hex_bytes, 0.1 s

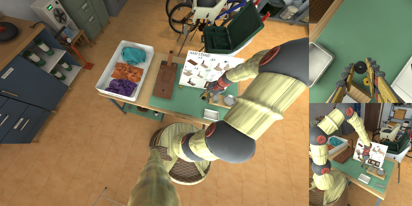R 421 797 358, -13 99 -5, -41 -1 91, 29. Base. Camera 1679, 0 93 36, 100 0 0

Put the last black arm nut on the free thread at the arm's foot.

8788FA78E800800800FFF800800800
